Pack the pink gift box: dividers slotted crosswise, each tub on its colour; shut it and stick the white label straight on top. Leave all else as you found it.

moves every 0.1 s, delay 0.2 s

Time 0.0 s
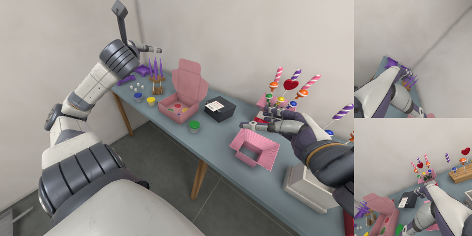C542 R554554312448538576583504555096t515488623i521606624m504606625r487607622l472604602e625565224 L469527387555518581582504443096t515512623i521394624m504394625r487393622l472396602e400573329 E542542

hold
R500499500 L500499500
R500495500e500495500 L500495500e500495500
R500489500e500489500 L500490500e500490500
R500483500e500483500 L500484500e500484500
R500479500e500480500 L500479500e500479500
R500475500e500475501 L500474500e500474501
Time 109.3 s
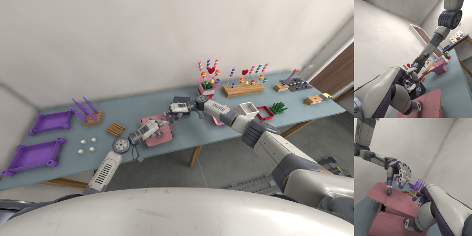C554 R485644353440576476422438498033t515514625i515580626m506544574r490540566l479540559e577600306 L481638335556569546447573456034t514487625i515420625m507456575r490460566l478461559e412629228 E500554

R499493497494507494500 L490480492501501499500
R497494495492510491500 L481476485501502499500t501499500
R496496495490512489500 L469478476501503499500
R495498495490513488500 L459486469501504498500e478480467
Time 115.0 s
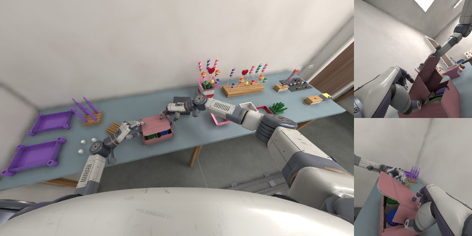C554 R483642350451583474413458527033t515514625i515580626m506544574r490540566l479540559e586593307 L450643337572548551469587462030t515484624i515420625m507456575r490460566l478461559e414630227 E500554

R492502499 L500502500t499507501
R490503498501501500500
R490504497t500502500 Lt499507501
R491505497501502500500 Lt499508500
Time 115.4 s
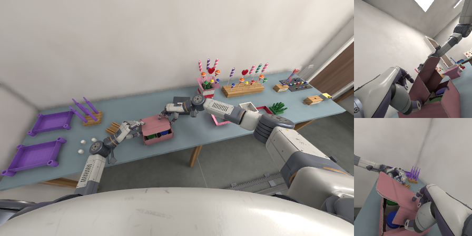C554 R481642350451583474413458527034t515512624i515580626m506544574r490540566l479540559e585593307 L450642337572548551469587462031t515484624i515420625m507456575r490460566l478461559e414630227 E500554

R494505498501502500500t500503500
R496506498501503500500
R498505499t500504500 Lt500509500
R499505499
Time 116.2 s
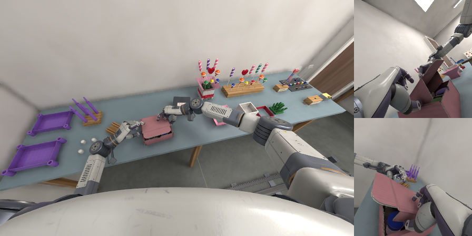C554 R478645349450584478415457530034t514513624i515580625m506544574r490540566l479540559e584595306 L450642337572548551468587462031t515484624i515420625m507456575r490460566l478461559e414630227 E500554

Ri500499500
Lt500510500
Rt502505500 Lt500511500
hold
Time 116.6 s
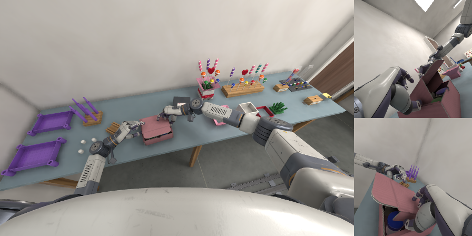C554 R478645349450584478415457530033t515513625i515580625m506544574r490540566l479540559e585595306 L450642337572548551468587462031t515485624i515420625m507456575r490460566l478461559e414630227 E500554

L500502500
Rt502505499 L500501500
L498500499t500511500
R498501500 L495497498
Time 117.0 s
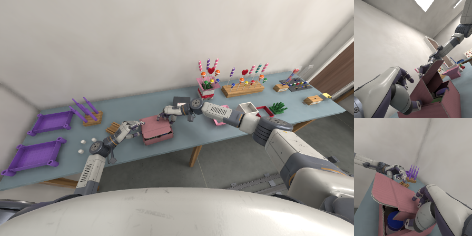C554 R478645349450584478415457530033t515514625i515580625m506544574r490540566l479540559e585595306 L450642337572548551468587462032t515486624i515420625m507456575r490460566l478461559e414630227 E500554

Ri499498500 L491492497500500501500
Rt501503500 L488486495499499504500
R500501500 L490479494498498507500t500503500
Ri500496499 L498471493497497509500t500494500
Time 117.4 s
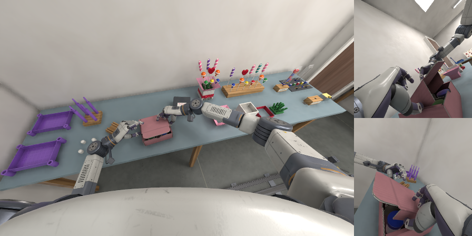C554 R478645349450584478415456530032t516515624i515581626m506544574r490540566l479540559e585596306 L448640336571548551468587462040t515494624i515420625m507456575r490460566l478461559e413630226 E500554

Rt500502500 L511467493497497510500t500491500
L525465494497497511500t500492500
Ri500496500 L537468495497497510500e470482499
L545472495498497508500e472484507
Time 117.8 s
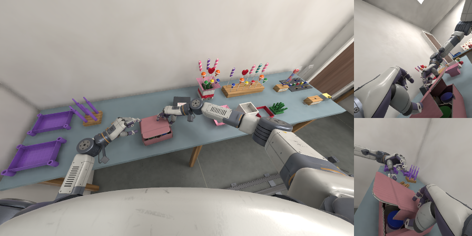C554 R478645349450584478415456530032t515515624i515581625m506544574r490540566l479540559e585596306 L448630334563559551459581457035t515489624i515420625m507456575r490460566l478461559e406625221 E500554

L549478494499498506500t500499500e480490513
Ri501495500 L551484493499499504500e498502514
Rt501502500 L547492492499499502500
L542499492499499501500
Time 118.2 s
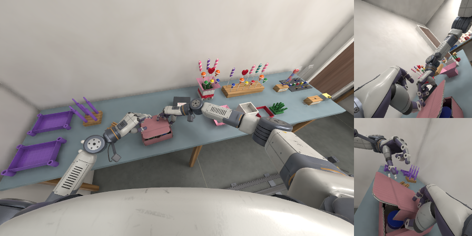C554 R478645349450584478415457530032t515515624i514581625m506544574r490540566l479540559e585596306 L465620332555567551452575454033t515486624i515420625m507456575r490460566l478461559e395619223 E500554

Rt500502500 L531505493
Ri500495500 L521508495500500501500
L511507497
hold
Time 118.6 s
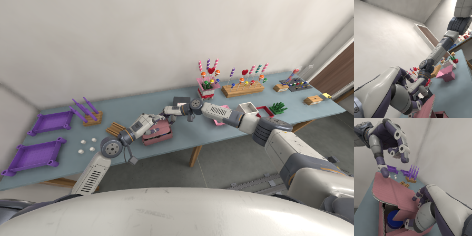C554 R478645349450584478415456530033t515514624i515580625m506544574r490540566l479540559e584596306 L479620329553568551451573453032t515486624i515420625m507456575r490460566l478461559e403625225 E500554

hold
hold
Ri501495500
hold
L499501500
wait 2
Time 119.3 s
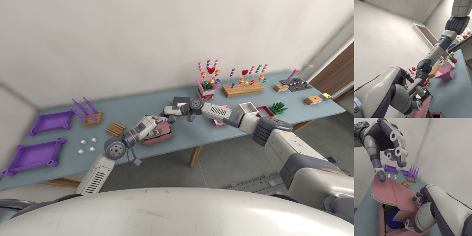C554 R478645349450584478415456530033t515514624i515580625m506544574r490540566l479540559e585596306 L481621328553568551451573453032t515486624i515420625m507456575r490460566l478461559e406626224 E500554

hold
R501500500501499502500t501503501i500495500 L496495499
R503499500502499505500 L489489497500502500500
R505498500505499510500i500495500e504516487 L477484494501503499500
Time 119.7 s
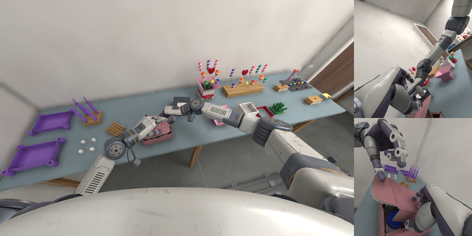C554 R478645349450584478415456530033t515514624i515580625m506544574r490540566l479540559e585596306 L481622328553568551451573453032t515486624i515420625m507456575r490460566l478461559e405626224 E500554

R507497499507499515500e504523481 L466484490501505499500e457472495
R509496500509499519500t500503499i500498500 L455491487501506499500e468474482
R510496500510499522500i500501500 L451499485501507498500e485481473
R510497500510499522500i500504500e487535470 L455515485501507498500e504494471
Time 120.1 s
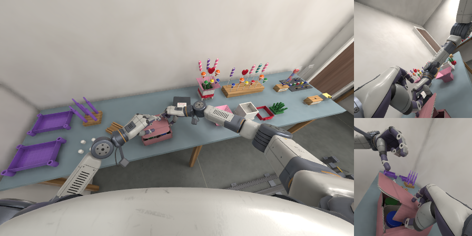C554 R480644349438577483422443525029t516515625i515575626m506544574r490540566l479540559e586601301 L472616325556567549449574456032t515486624i515420625m507456575r490460566l478461559e395620223 E500554

R509499500510500522500t499500500e479535471 L463528487502507498500e515503476
R507501501508500518500t500498500e477529476 L478537492501506498500e520509486
R505503501505501514500e479519484 L493536497501504498500
R503503500503500508500t500498500e486510492 L507528502
